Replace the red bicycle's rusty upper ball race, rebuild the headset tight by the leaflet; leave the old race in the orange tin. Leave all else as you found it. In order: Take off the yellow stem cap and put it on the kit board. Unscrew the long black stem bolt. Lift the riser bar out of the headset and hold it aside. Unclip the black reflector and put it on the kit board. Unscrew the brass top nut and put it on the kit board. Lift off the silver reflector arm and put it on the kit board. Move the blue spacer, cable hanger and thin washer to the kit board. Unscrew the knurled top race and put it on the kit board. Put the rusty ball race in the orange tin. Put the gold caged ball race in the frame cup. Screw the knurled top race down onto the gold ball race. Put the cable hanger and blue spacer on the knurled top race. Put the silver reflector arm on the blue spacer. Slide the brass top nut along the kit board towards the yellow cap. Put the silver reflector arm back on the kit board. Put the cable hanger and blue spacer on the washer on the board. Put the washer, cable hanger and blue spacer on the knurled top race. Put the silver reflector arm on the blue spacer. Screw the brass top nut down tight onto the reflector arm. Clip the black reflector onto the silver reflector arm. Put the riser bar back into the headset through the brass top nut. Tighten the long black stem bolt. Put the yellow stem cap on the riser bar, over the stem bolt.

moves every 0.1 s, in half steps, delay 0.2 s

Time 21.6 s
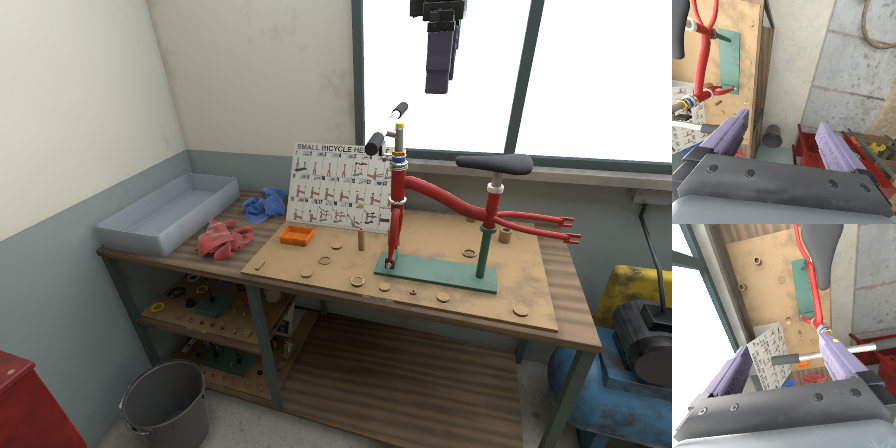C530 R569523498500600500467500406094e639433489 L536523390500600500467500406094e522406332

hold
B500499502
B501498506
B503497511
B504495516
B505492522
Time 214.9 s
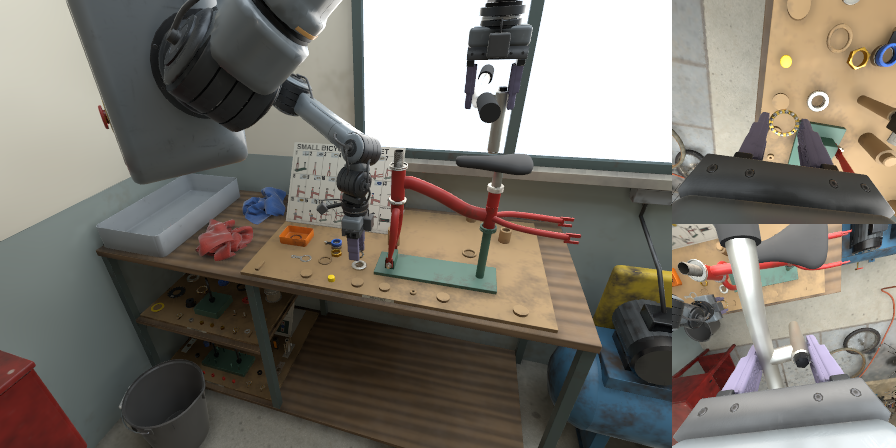C530 R568541424500600500594500467061e534458358 L506638460500600500533500594041e467542516

L499392516e517384519
L497394516e505386518
L497394516e497388514
L497392514e492380508
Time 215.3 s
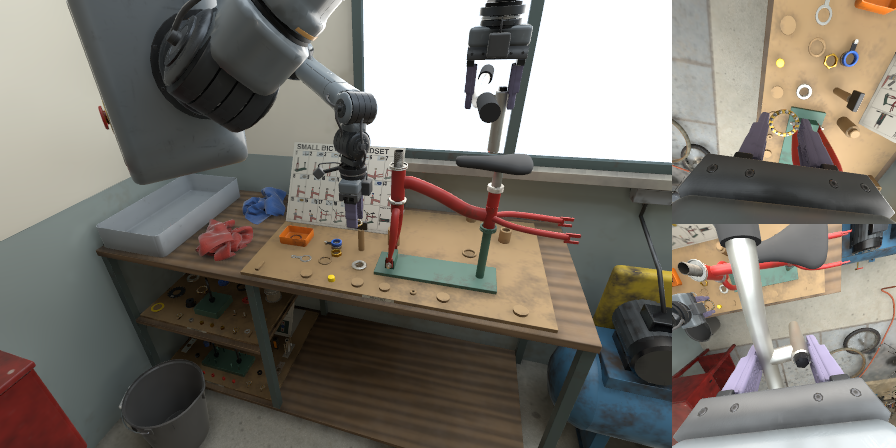C530 R568540424500600500594500467061e533459358 L505615464501600500533500594041e470517521

L499392514e484384505
L497394516e476406505
L501392516e470404501
L511396517e470412497
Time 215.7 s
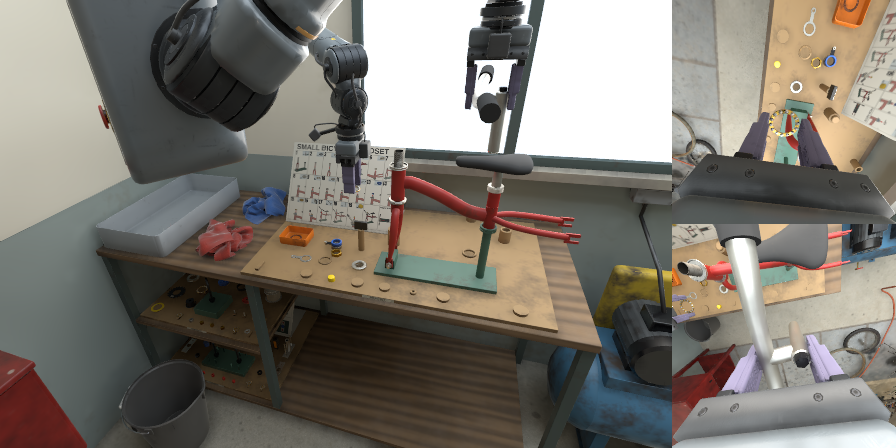C530 R568540424500600500594500467061e534458358 L505591467500600500533500594041e466494523

L533406517e478432489
L557420521e491436472
L581448520e512454456
L599476518e532484449
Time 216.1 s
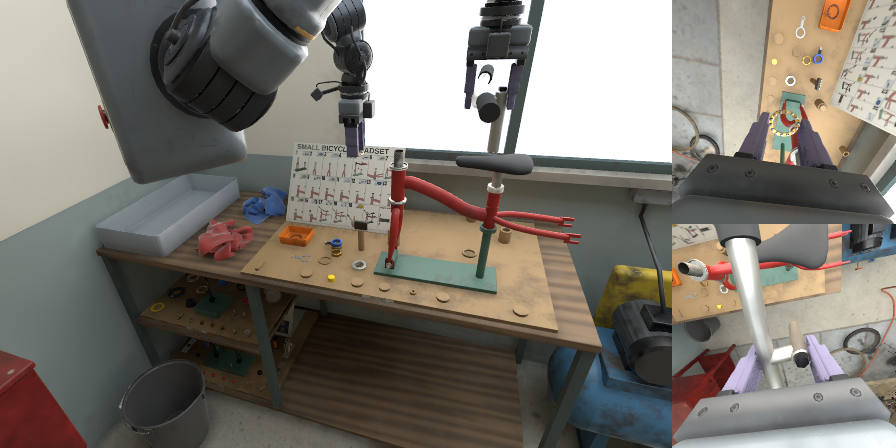C530 R568541424500600500594500467061e534458358 L511571471500600500533500594041e461477520

L601500517e544510448
L593512516e546520450
L560528511e533524467
L528538503
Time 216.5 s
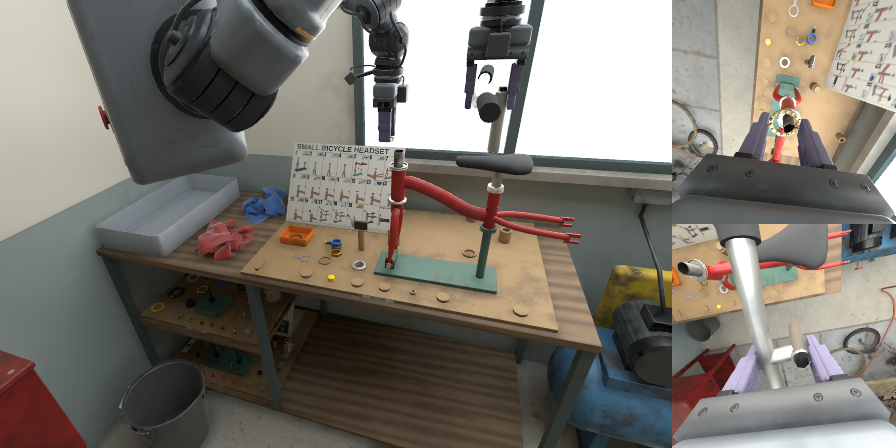C530 R568540424500600500594499467061e534458358 L532569475499600500533501594041e470476509

L508528502
hold
hold
L500502500
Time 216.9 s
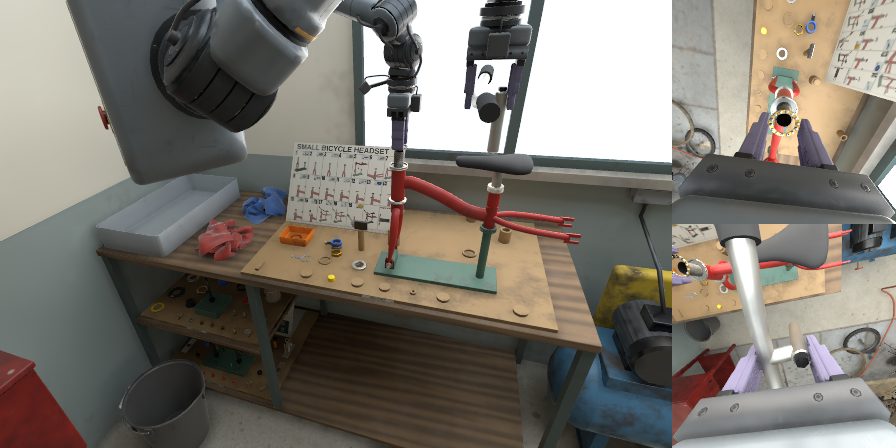C530 R568540424500600500594500467061e533458358 L536574476500600500533500594041e473480507

hold
hold
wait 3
L500512498500500500490
L500526498500500500490
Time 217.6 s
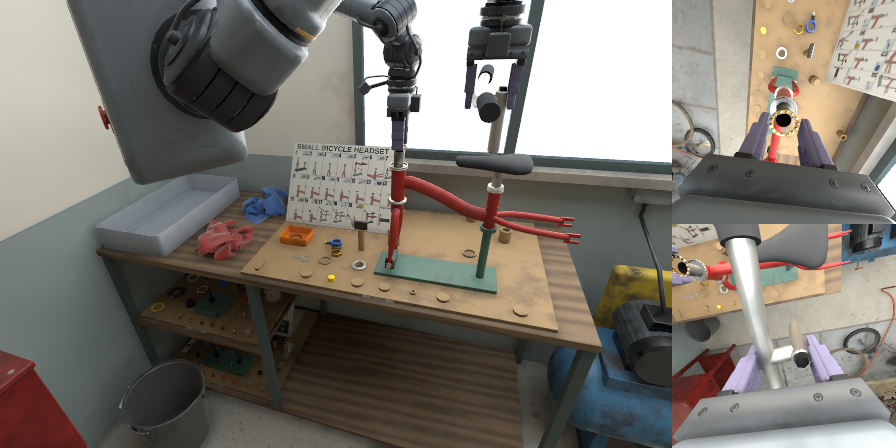C530 R568540424500600500594500467061e533458358 L536574475500600500533500594041e473480507

L500536498500500500490
L500538500
L500532500
L502524500
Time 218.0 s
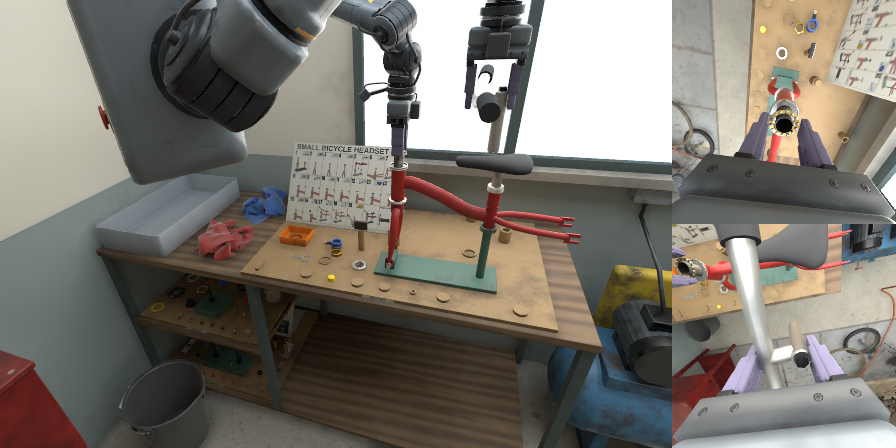C530 R568540424500600500594500467061e533458358 L536580475500600500533500594041e474484507

L502518500
L500514500500500500511
hold
hold
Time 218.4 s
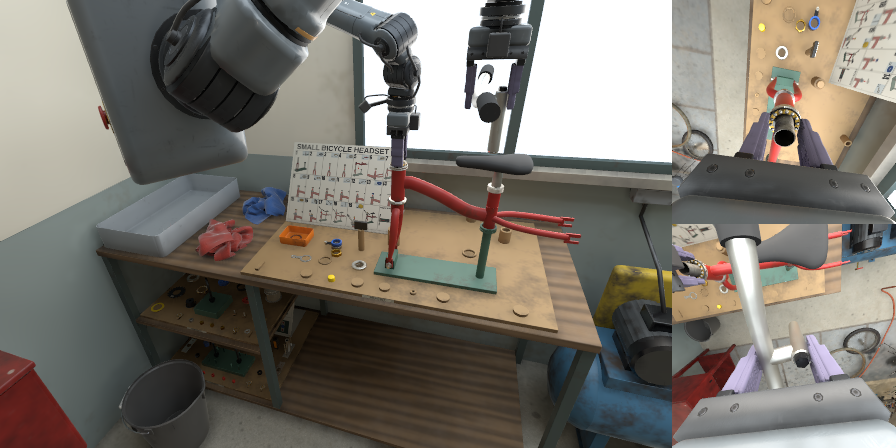C530 R568540424500600500594500467061e533458358 L536585475500600500533500594048e475487507

L502500500
hold
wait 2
L500474500
L498448500e488464499
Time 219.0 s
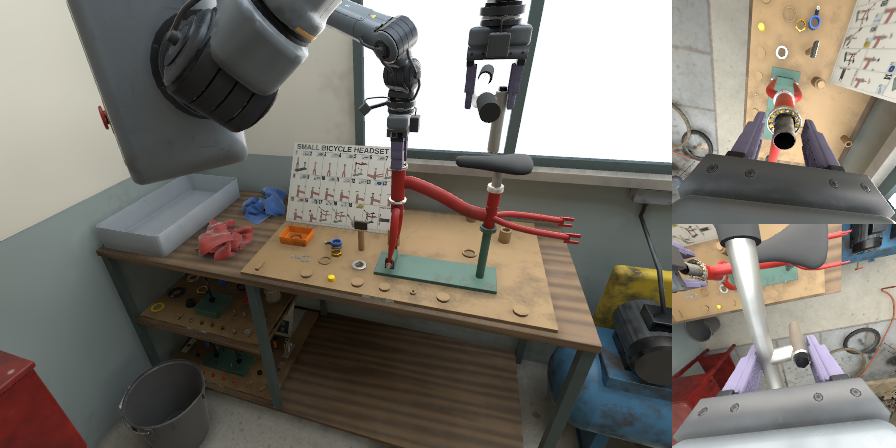C530 R568540424500600500594500467061e533458358 L536586475500600500533500594052e475487507

L494422502e478448501
L480414503e469446511
L444440506e456458536
L410480508500500500503e445478560
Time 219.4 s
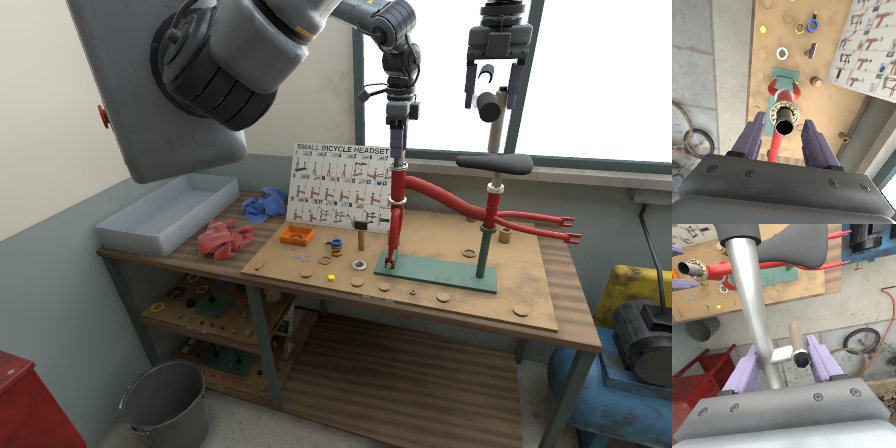C530 R568540424500600500594500467061e534458358 L535573475500600500533500594052e471478508

L398518507e447500566
L408542506e460514554
L434572505
L460594504
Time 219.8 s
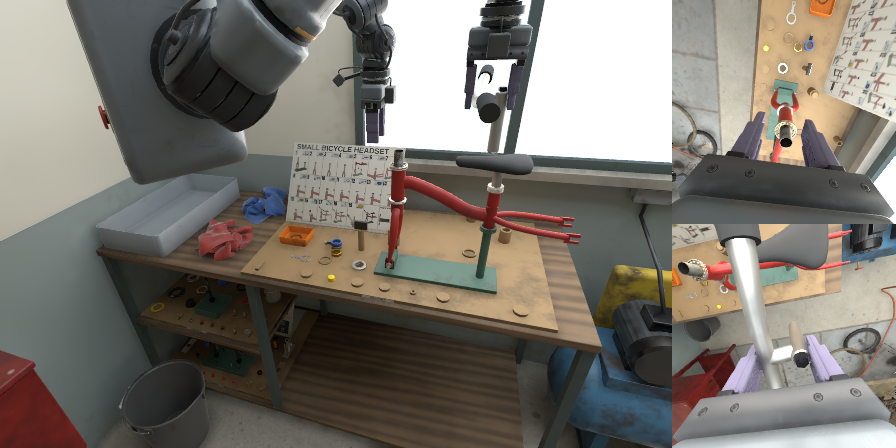C530 R568540424500600500594500467061e534458358 L516571477501600500533500594052e460476521

L482604501
L496608500e530562497
L502610498e533562489
L500608498
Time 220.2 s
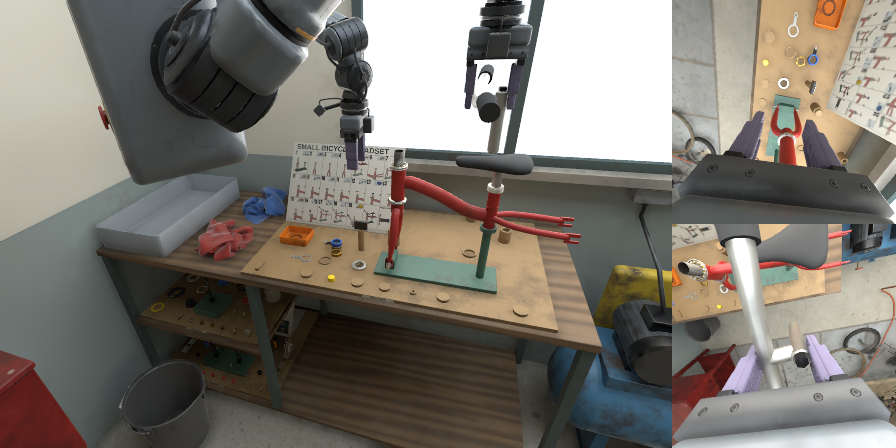C530 R568540424500600500594500467061e533458358 L508591478500600500533500594055e463489524

L500608500
L502608500500500498503
L502608500
L502608500e506590492
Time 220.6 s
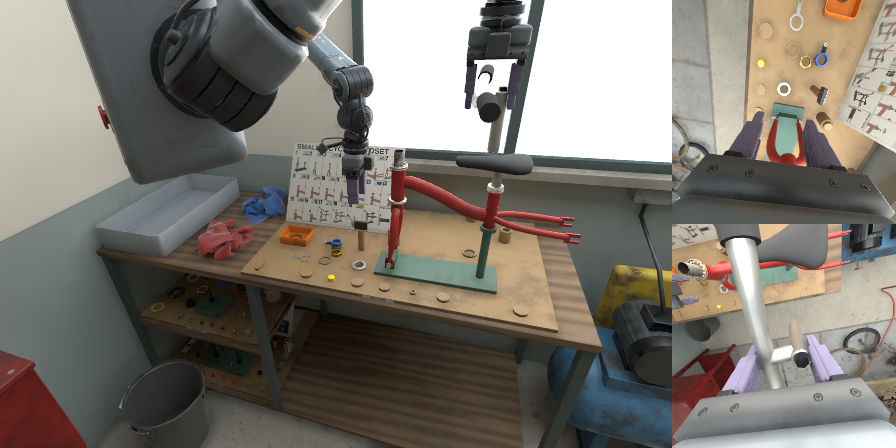C530 R568540424500600500594500467061e534458358 L508616478500600500533500594055e469505522

L502608500e500602490
L500608500e497598486
L500604500e497590478
L502598500e489586479
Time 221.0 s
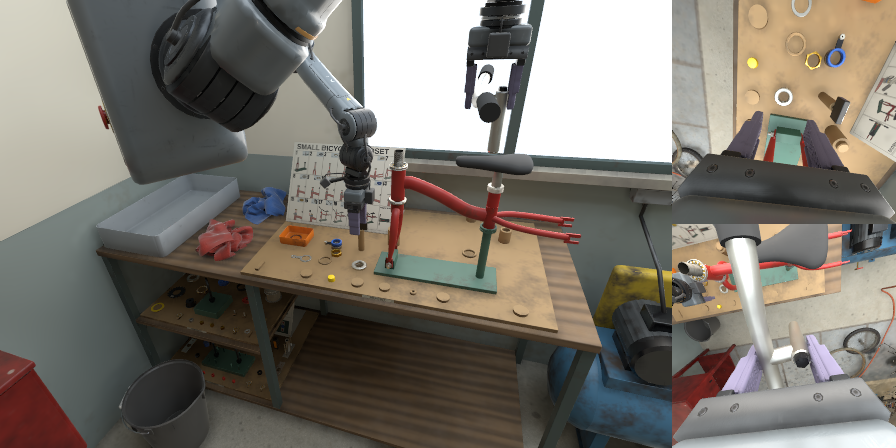C530 R568540424500600500594499467061e534458358 L508640477500600500533500594058e470526519

L502578500e491568480
L500554502
L502526502
hold
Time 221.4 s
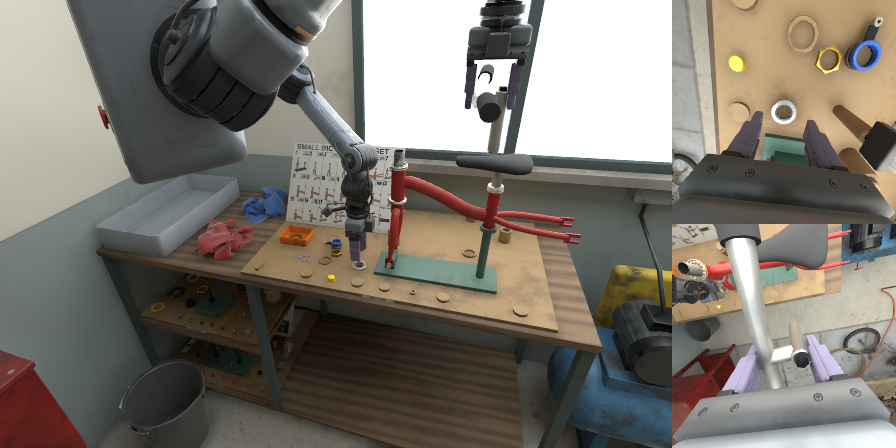C530 R568540424500600500594500467061e534458358 L508659477500600500533500594058e468541515

hold
hold
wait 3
L502512500
L502524498
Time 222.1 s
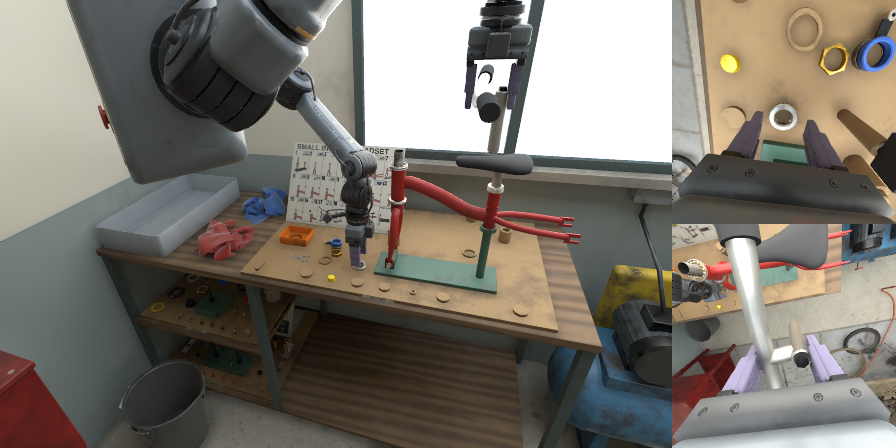C530 R568540424500600500594500467061e534458358 L508661478500600500533500594058e468541515

L502524498
L502518498e494520494
L500514500e492520496
L500512502e492518498
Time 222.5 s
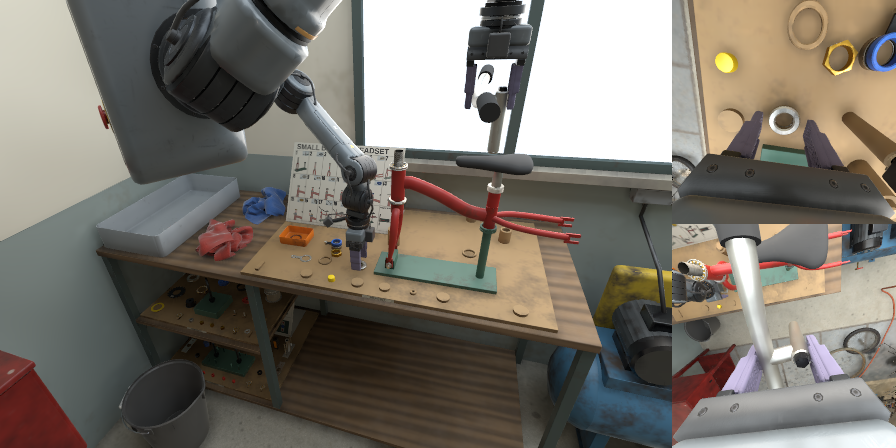C530 R568540424500600500594500467061e534458358 L509666477500600500533500594058e468545512

hold
hold
L502500500
L500500500500500500460
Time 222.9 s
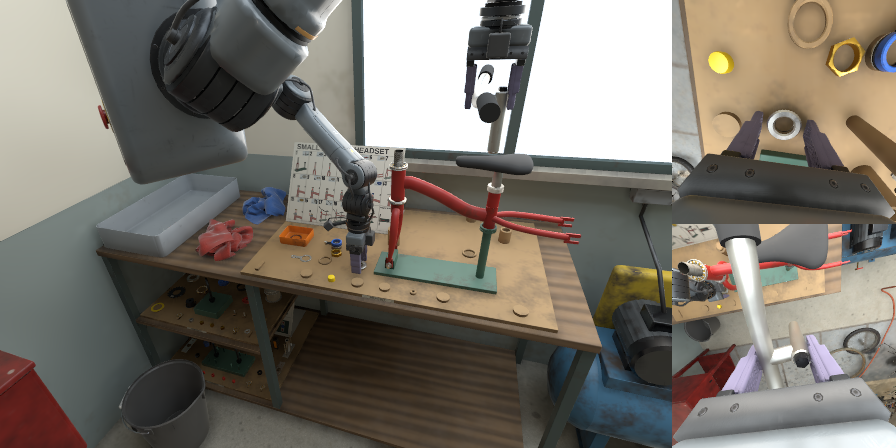C530 R568540424500600500594500467061e534458358 L508668477500600500533500594058e467547512

L500500500500500500460
L502500500500500500460
L502500500500500500460
L500500500500500500490
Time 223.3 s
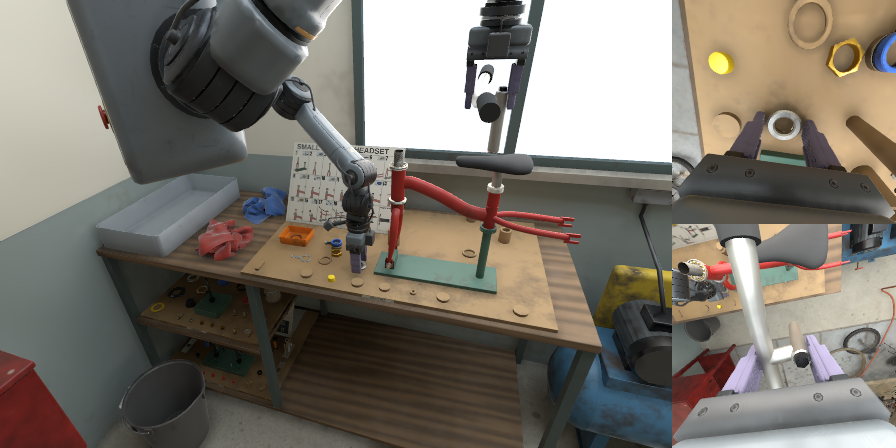C530 R568540424500600500594500467061e534458358 L508668477500600500533500594045e467547512

L500500500500500500490
L500500500500500500490
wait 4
L500476500500496500500
L500450500500492500500
L504422502500488500500
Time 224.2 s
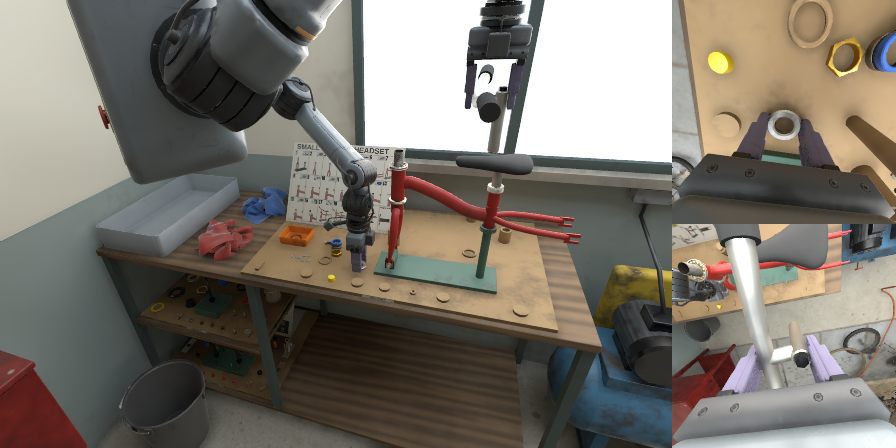C530 R568540424500600500594500467061e534458358 L508667477500600500533500595044e466546513

L502406500500486502500
L500396500500484502500e498440534
L500394500500484500500e497438532
L500392500500484500500e495442528
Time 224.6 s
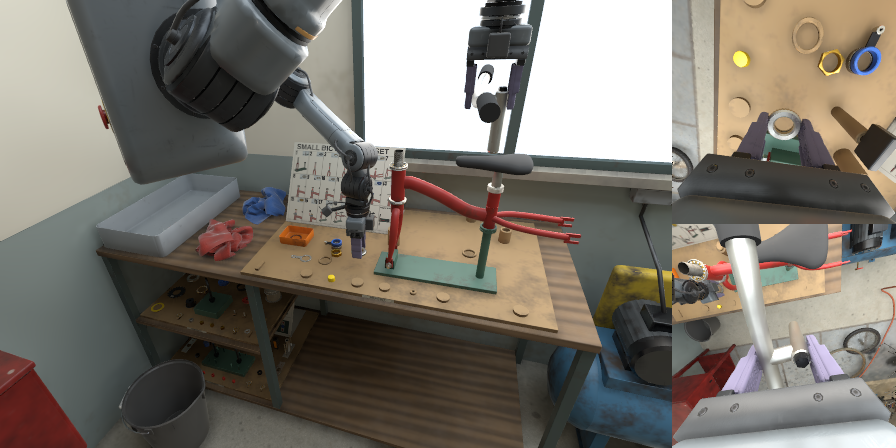C530 R568540424500600500594500467061e534458358 L508649477500600500523500597044e465536521

L498394500500484502500e495444524
L498394500500484502500e495444520
L500394500500484500500e497428516
L500392500500484500500e497414512
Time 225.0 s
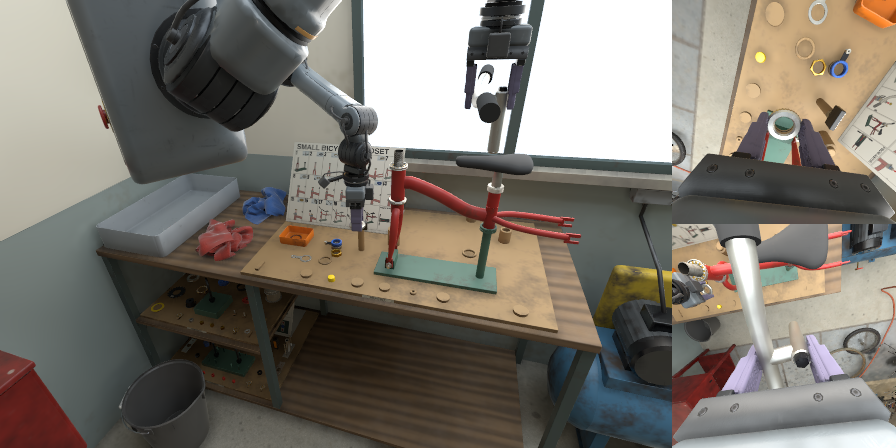C530 R568541424500600500594500467061e534458358 L508626477500600500511500599044e464523527

L500394502500484502500e498404506
L500394500500482502500e496394498
L500394500500482502500e490398496
L502392500500484500500e484398491
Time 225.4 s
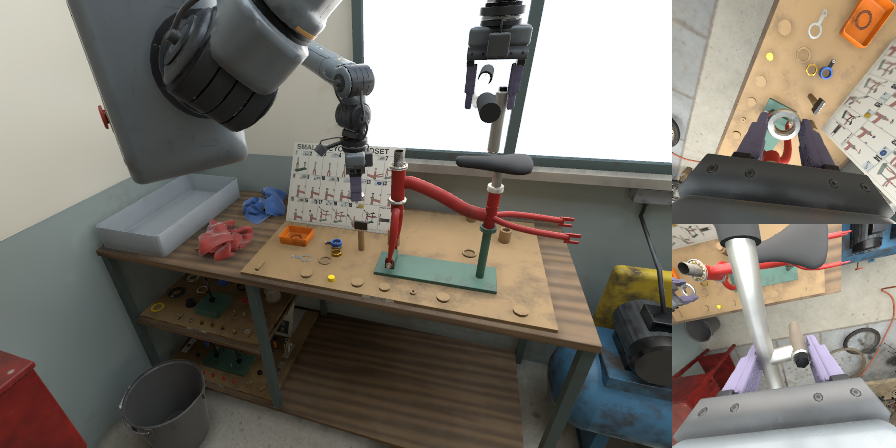C530 R568541424500600500594500467061e533459358 L508603478501600500499500600044e463503528

L504396500500484500500e480414491
L522402497500482502500e489422479
L544412496500480502500e502430464
L574436495500478500500e522456453
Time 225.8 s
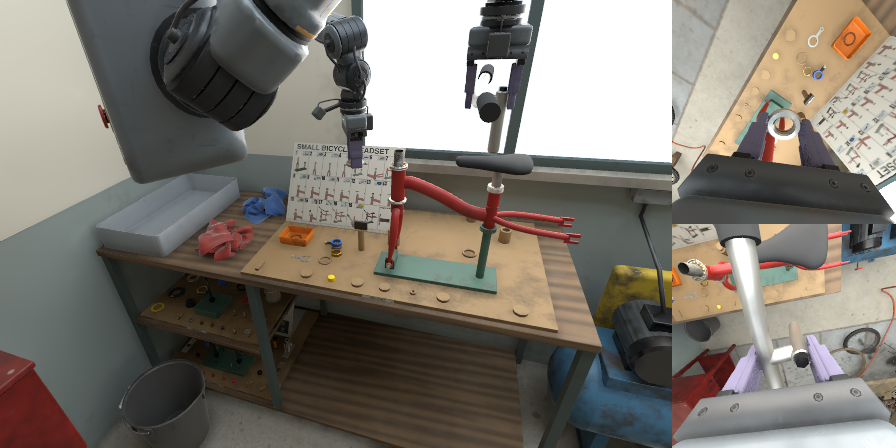C530 R568541424500600500594500467061e534458358 L508579477500600500485500599044e459483526

L594466494500480500500e543488444
L600492492500482500500e553506438
L592508492500486498500
L560526495500492498500
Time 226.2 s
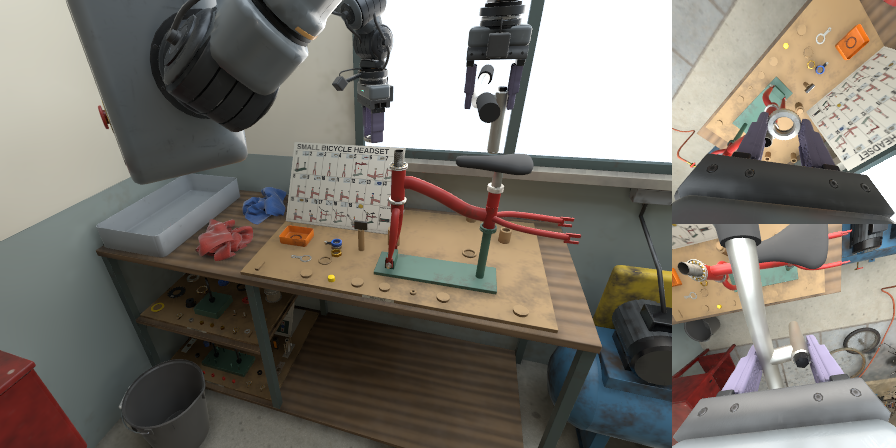C530 R568540424500600500594499467061e534458358 L525568476499600500470500596044e467478514

L528536499500496498500
L508526500
hold
hold
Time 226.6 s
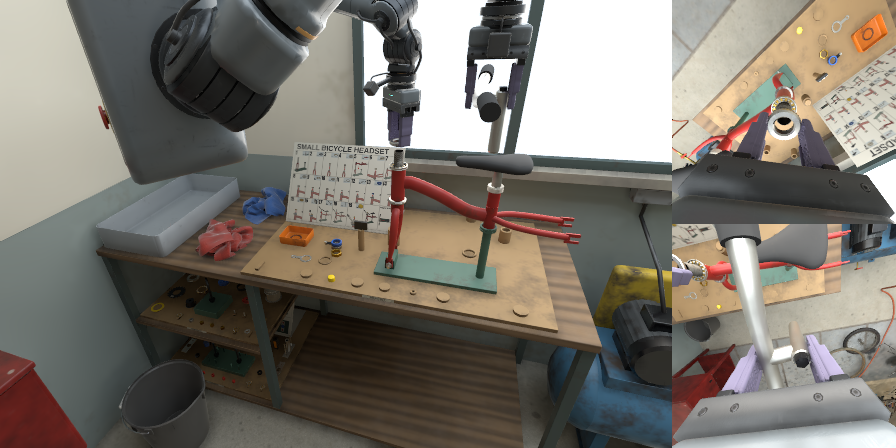C530 R568540424500600500594500467061e534458358 L536573475500600500465500593044e473483508

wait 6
L502502502
L502506502
L500510502
L500512500
